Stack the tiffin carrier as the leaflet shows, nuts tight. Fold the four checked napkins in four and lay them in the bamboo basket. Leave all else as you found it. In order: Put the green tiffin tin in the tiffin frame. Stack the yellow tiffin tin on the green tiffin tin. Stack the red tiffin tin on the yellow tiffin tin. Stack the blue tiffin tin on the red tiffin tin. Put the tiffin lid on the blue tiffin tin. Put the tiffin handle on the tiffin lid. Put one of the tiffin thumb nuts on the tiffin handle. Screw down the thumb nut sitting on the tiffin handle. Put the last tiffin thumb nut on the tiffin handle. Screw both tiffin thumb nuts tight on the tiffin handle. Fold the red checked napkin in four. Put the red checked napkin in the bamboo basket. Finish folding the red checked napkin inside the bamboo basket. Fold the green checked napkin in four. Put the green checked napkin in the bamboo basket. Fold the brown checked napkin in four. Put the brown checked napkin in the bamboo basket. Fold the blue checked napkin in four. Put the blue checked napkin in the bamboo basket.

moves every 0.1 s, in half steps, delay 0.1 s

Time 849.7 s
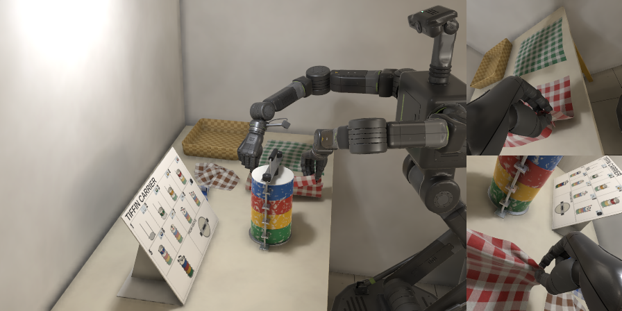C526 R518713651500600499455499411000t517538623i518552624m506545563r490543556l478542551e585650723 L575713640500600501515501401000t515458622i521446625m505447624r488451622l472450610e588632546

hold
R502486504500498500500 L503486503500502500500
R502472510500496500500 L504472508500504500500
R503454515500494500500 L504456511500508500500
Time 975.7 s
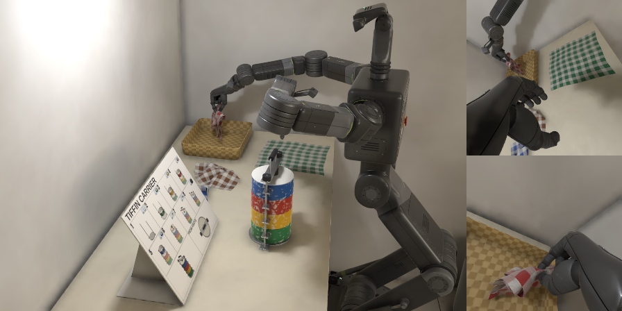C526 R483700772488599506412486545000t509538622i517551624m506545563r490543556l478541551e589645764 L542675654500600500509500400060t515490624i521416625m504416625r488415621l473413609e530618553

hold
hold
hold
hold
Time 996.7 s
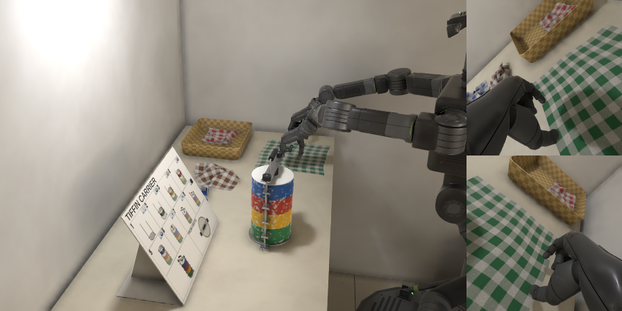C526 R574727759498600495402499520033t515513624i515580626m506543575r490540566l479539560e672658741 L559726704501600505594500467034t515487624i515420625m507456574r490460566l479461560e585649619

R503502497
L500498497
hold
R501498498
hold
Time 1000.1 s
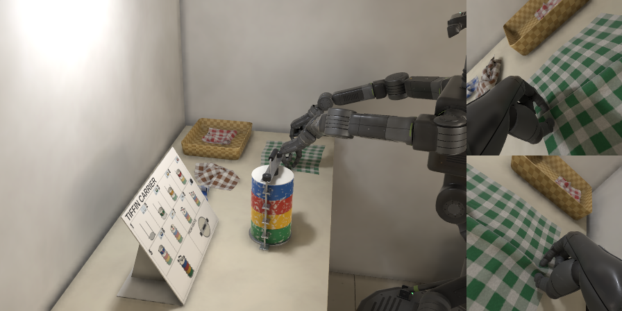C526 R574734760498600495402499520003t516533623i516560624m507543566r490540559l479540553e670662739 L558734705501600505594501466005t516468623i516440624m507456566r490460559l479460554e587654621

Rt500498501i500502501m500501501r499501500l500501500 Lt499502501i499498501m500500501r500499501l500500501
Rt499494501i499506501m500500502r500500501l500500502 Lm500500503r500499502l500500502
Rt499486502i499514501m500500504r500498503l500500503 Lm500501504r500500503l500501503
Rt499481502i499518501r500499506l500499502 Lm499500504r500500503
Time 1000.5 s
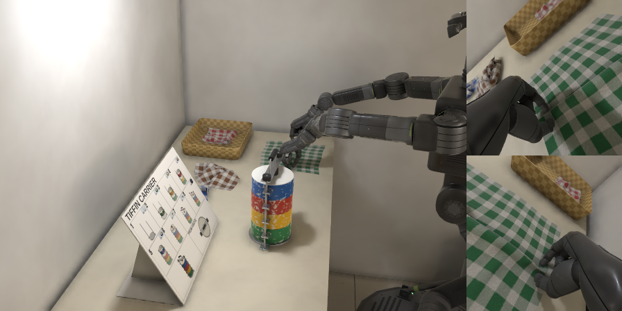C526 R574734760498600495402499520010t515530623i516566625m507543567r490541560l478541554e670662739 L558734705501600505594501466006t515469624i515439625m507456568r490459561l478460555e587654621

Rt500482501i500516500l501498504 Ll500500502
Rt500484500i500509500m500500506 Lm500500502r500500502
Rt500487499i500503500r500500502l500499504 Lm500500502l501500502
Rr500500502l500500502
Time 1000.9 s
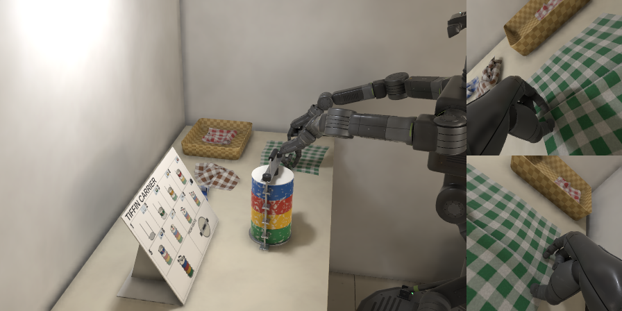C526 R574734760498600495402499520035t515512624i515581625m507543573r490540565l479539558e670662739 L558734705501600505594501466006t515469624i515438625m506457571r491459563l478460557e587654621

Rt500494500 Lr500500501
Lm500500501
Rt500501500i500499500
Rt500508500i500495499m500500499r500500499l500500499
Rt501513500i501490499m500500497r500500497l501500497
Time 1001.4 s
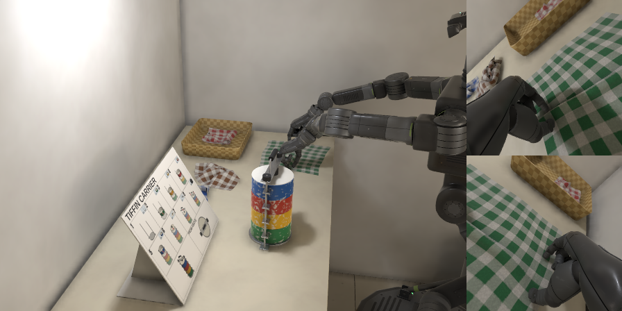C526 R574734760498600495402499520038t515509624i515580625m507544574r490540566l479539559e670662739 L558734705501600505594501466006t515469624i515438625m506457572r491459564l479460558e587654621

Rt501513500
Rt500511500i500494500m500500497r500500497
Rt499496501i499508501m500500502r500500502l500500502
Rt499492501r500500502
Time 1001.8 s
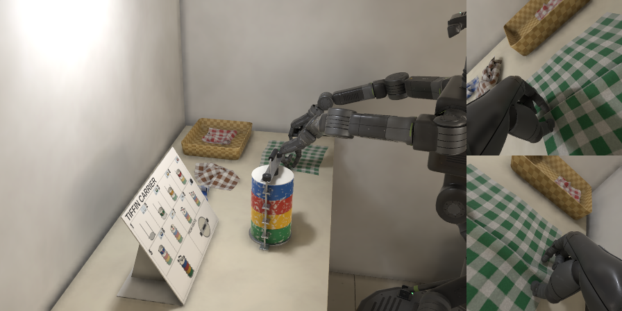C526 R574734760498600495402499520023t516520624i515572625m507544571r490540563l479539557e670662739 L558734705501600505594501466006t515469624i515438625m506457572r491459564l479460558e587654621

Rt499490500l500500502
Rt499492500r500501501l500500501
Rt499494500
Rt500496500r500500501
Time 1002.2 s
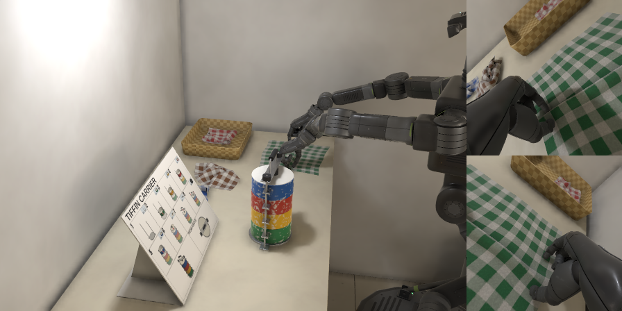C526 R574734760498600495402499520036t515511625i515580626m507544574r490540566l479539559e670662739 L558734705501600505594501466006t515469624i515438625m506457572r491459564l479460558e587654621

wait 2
R503502497500500500500t500499500
R501504496500500497500
Rt500501500
hold
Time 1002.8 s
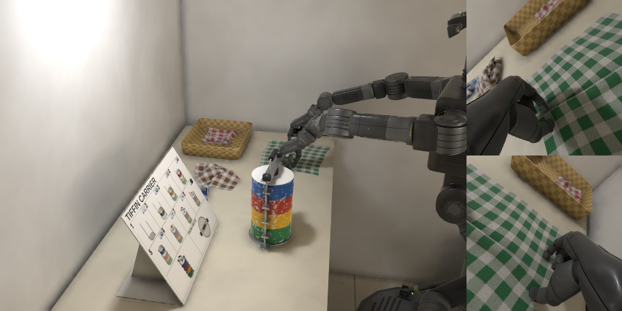C526 R574734759499600495402500520037t515510624i515580625m507544574r490540566l479539559e670662739 L558734705501600505594501466006t515469624i515438625m506457572r491459564l479460558e587654621

Rt500503500
hold
Ri501501500
Rt500505500i500495500
Rt500511500
hold
Rt500504500i500495500
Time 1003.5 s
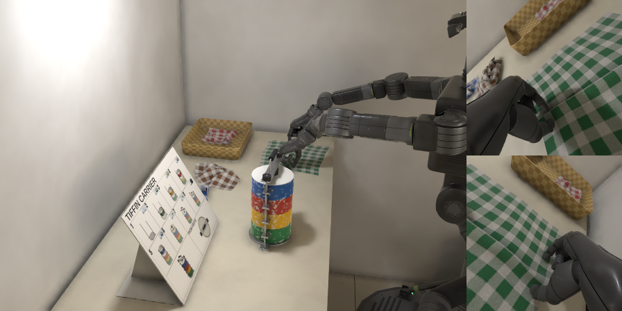C526 R574734759499600495402500520027t515518625i515577625m507544574r490540566l479539559e670662739 L558734705501600505594501466006t515469624i515438625m506457572r491459564l479460558e587654621

Rt500504500i500494500
Rt501500500i501498500
Rt501506499i501493499m500500499r500500498l500501499
Rt501511498i502489498m500500497r500500497l501500497
hold
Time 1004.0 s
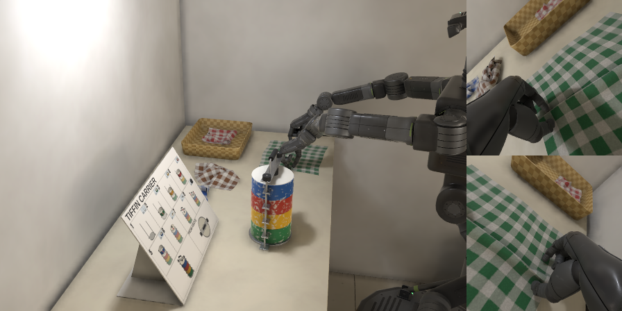C526 R574734759499600495402500520018t515523624i516570625m507544573r490540565l479539558e670662739 L558734705501600505594501466006t515469624i515438625m506457572r491459564l479460558e587654621

Rt500508499i500492499m500500497r500500497l501500497
Rt500505500m500500497r500500497l501500497
Rt500501500i500499500m500500497r500500497
Rt500500501m500500497r500500497l500501498
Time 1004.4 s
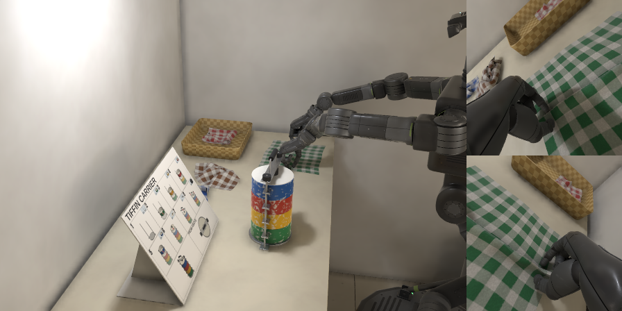C526 R574734759499600495402501520007t516531623i516562624m507544569r491540561l480539555e670662739 L558734705501600505594501466006t515469624i515438625m506457572r491459564l479460558e587654621

Rt500499501i500501501m500500497r500501498
Rm499500500r499502500l499501500 Lt500499500i500501500
Rt500507499i500493499m500500501 Lt500493498i501507498m500500499
Rt501515495i502485495m500501500r499501499 Lt501486496i502514496m500500497r499500497l500500498
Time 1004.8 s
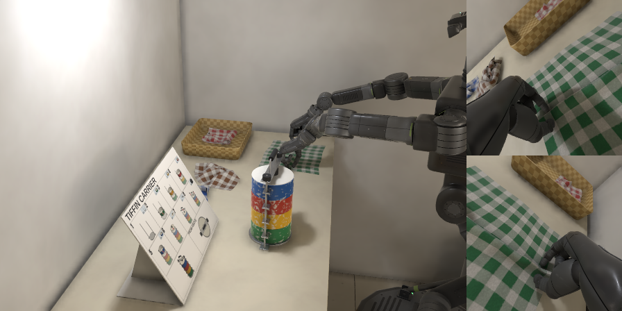C526 R574734759499600495402500520006t516532623i516562624m506544567r490541560l478540554e670662739 L558734705501600505594501466004t515468623i516440625m506457572r491459564l479460558e587654621

Rt501518494i502482494m500501498r500501498l500501498 Lt502482494i503518493
Rt501514495i502487495m500500497r500501497 Lm500500497l500500497
Rm500500497 Lt501484495i503515494m500500497r500500497
Rt501512496i502489496r500501498l500501498 Li502512495m500500497l501499498
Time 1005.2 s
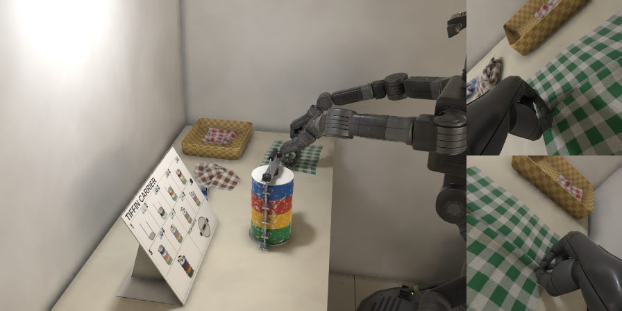C526 R574734759500600495402501520000t516540621i517554622m507544565r490542558l478541552e670662739 L558734705501600505594501466000t517461622i517446623m507457569r490459561l479460555e587654621

Rm500501498 Lm500500497r500499497l501499498
Rt501513496i502488496 Lt500487495i502514495m500500497r500499497l500499498
Ri502487495 Lt501487495m500500497l500500498
R501494498t501514495 L500494497t501486495r500499498l500500498
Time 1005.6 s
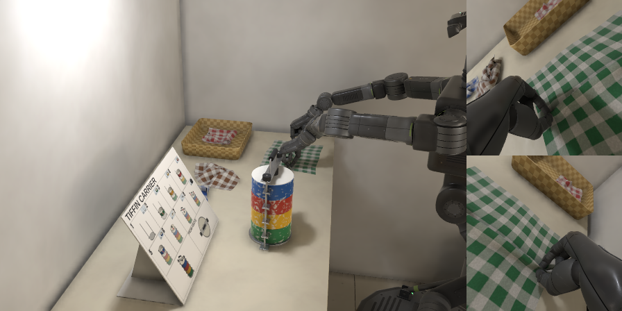C526 R574734759499600495402500520000t516540622i517554623m507545563r490543556l478542551e670662739 L558734705501600505594501466000t516461622i517447623m507457565r490459558l479459553e587654621

R501486498t501515494i502486494 L503486497t501485494i503515493m500499498l500499498
R500474500502500501500i503485494 L503474497t501484494r500499499
R500462497502500504500 L503462497i503516493m500499499r500499499
R503456497r500500499 L503454497502500501500
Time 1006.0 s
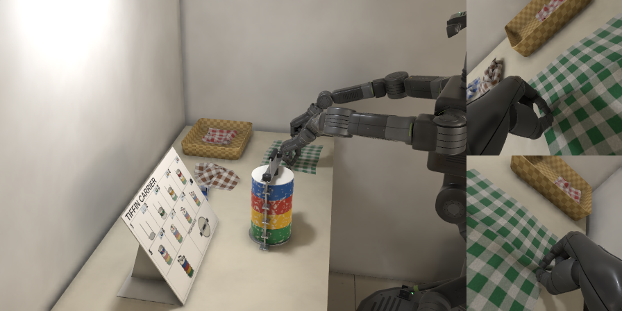C526 R574731760499600495402500520000t516540622i518554624m507545563r490543556l478542551e671660740 L559730704501600505594501466000t518460623i518447624m507456563r490458556l478458551e586651620

R504454495500502503500 L503452497500502503500
R503452497500502503500i501485493 L500452497500502503500e495468496
R503454497500502503500t501516494 L497452497500502503500e497466497
R504456498500502503500 L497454497502502504500
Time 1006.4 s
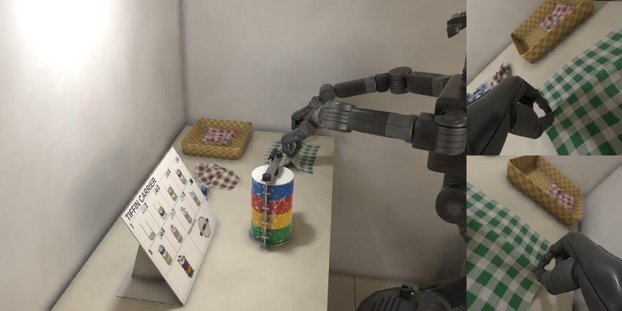C526 R574722759496600495402497521000t517540622i518553624m507545563r490543556l478542551e674655743 L558721704499600506594503466000t518461623i520447624m507455563r490457556l478458551e585645618

R505456497500502503500e511472509 L500454497
R505454497500502503500 L498454499503504503500
R505454497502504504500i501484493 L497454497503506503500
R505454497502506504500 L493454496502508504500
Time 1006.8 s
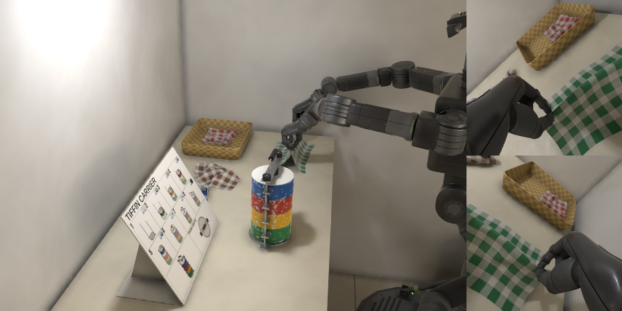C526 R575714760494600496403495523000t516540623i518554624m507545563r490543556l478542551e677650745 L558713705497600507593505463000t519461623i520447624m507455563r490457556l478458551e583640616

R504450493501510506500 L490452497501510506500
R504446493502514507500 L486452499503512505500
R505444491502514507500t502516494 L482452500503514505500
R506450489502514507500 L476456501503514505500e496478489
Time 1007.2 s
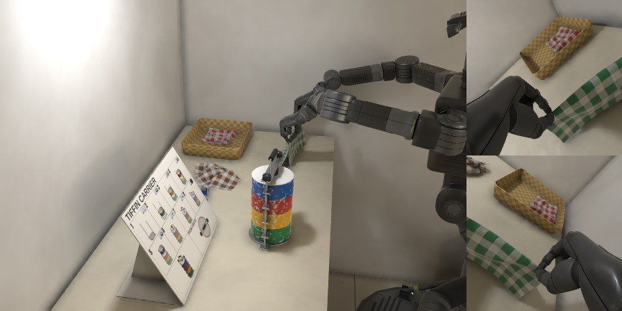C526 R575704759490599498405491531000t515540623i517554624m507545563r490543556l478542551e681645746 L555704705494599509589509456000t519461623i520447624m507455563r490457556l478458551e582636613

R505458488502516507500 L475462503503514505500
R503470487502518507500i503483493 L470472502505514507500
R503484487503518505500t502517493 L470482502505516507500
R501492486503520505500 L467492502505518507500
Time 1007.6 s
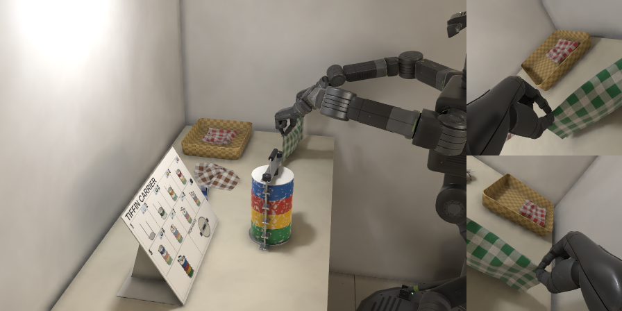C526 R576698757485599501410486541000t515540623i517553624m507545563r490543556l478542551e683641747 L549698706491599512584514448000t519461623i520447624m507455563r490457556l478458551e581633610

R500498482505522504500i503483492e493490496 L467496502503522505500
R499498479505522504500e488494495 L465498502505524504500
R496498476505522504500e487498494 L462496502506524505500
R496498476503522505500 L461500504506524505500
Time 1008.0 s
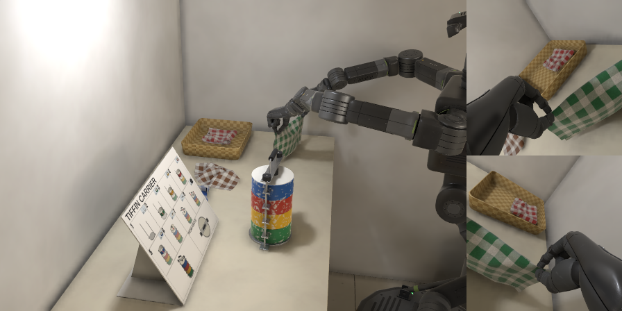C526 R575698754483598506417482553000t517540623i520553624m507545563r490543556l478542551e682640747 L542698707490598516575518436000t519461623i520447624m507455563r490457556l478458551e579636607

R495498475503524505500 L459498505505524504500
R494498472503524505500 L457498506505524504500
R491498470503522505500 L454498506505522504500
R492498472503520505500 L458498504503520505500
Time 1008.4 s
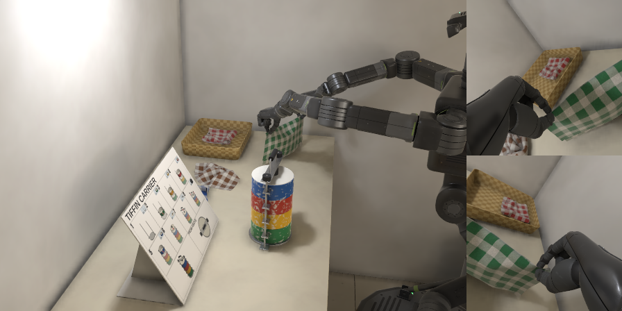C526 R574698749480597512429477566000t517540623i520553625m507545563r490543556l478542551e678642745 L532698709491597521562522425000t519461623i520447624m507455563r490457556l478458551e579641608

R493496477503516503500 L466498503503516505500
R499496486502510501500 L480498502503512503500
hold
R503498497 L500496497502502501500
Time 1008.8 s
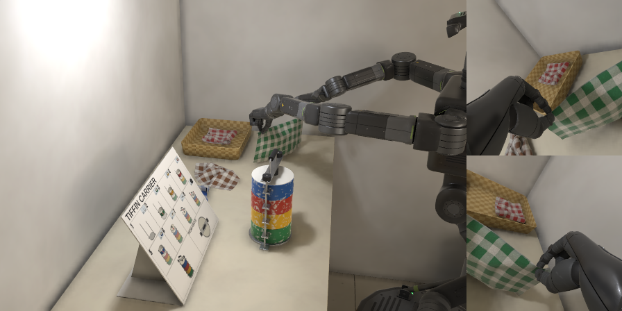C526 R573698747480597514433476570000t517540623i520553625m507545563r490543556l478542551e675642744 L528698710491597523556524421000t519461623i520447624m507455563r490457556l478458551e580646609

hold
hold
hold
hold
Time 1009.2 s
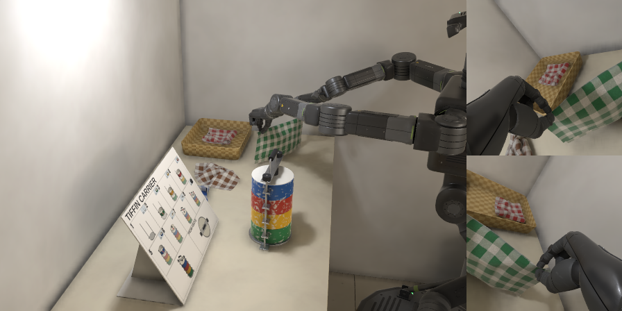C526 R573698747480597514433476570000t517540623i520553625m507545563r490543556l478542551e675642744 L528698710490597523556524421000t519461623i520447624m507455563r490457556l478458551e580645609

hold
hold
hold
R506488489498500499500 L508490491498500499500
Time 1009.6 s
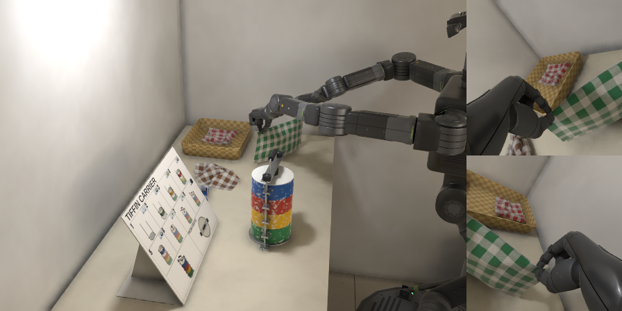C526 R573698747480597514433476570000t517540623i520553625m507545563r490543556l478542551e675642744 L528698710490597523556524421000t519461623i520447624m507455563r490457556l478458551e580645609

R512480482497500497500 L515480481495500496500
R520472472494500495500 L521472471494500495500
R526470465494500492500e506476502 L526470462491500495500e488460467
R529476459494500492500e504480501 L530476457491500495500
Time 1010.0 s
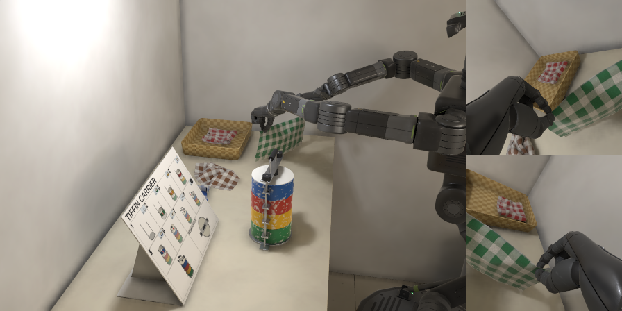C526 R576694742483598510432481571000t517540623i520553625m507545563r490543556l478542551e676639745 L532694706493598519557520420000t519461623i520447624m507455563r490457556l478458551e578640604

R531484456495500493500e504484501 L533484457494500495500
R533494457494500495500 L534494455494500495500
R535494457495500496500 L535496457494500495500
R537494458495500496500 L537496455494500495500
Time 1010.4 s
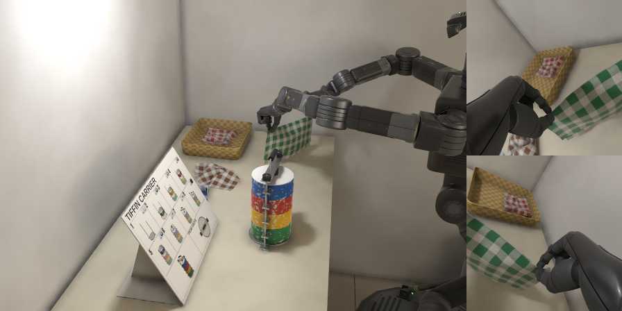C526 R583693734486599507432485572000t517540623i520553625m507545563r490543556l478542551e678637745 L538692697496599515557514419000t519461623i520447624m507455563r490457556l478458551e575634595

R537494455497500495500 L538496454495500496500
R537496455495500493500 L537496455495500496500
R538498454495500493500e504492501 L537496455495500496500
R537500455495500496500e504494501 L537498455495500496500
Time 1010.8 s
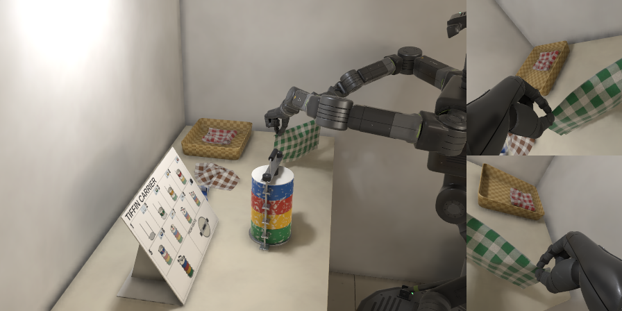C526 R590692725489599504431490572000t517540623i520553625m507545563r490543556l478542551e680636746 L545692689498599511558511419000t519461623i520447624m507455563r490457556l478458551e574631587

R537500455497500497500e506492502 L537500455495500496500
R535504457497500497500 L538504456
R534506458 L536506459e500488469
R528508466 L529508464498500499500
